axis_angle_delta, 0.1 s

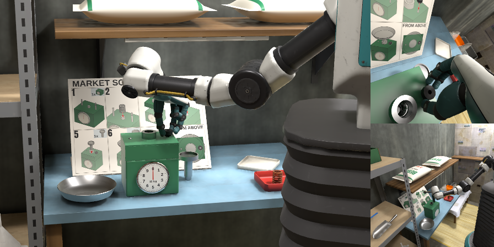R 518 -425 169, 0 0 -100, -47 -88 1, 27, tips 14 24 124, 24 67 125, 6 66 125, -10 43 56, -22 41 51. Base. Camera 61 1148 620, 24 -94 -26, -97 -25 1

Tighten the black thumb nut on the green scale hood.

position: 0.0 0.0 -0.1; rotation: 0.01 0.00 1.00 22.4; gripper: 3.4; thumb: 0.0 -0.3 0.0; index: 0.0 0.2 0.0; middle: 0.0 0.5 0.0; ring: 0.0 -0.2 0.6; little: 0.0 -0.2 0.5
base: 0.0 0.0 0.0
